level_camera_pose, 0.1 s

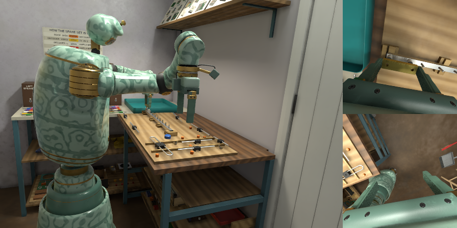R 53 169 732, 0 100 0, 21 0 -98, 110. L -158 339 1733, 0 100 0, 38 0 -93, 83. Base. Camera 440, 1 23 97, 100 -6 0
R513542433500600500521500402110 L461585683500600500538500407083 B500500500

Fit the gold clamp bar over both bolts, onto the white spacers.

L460586683500600500537500407073
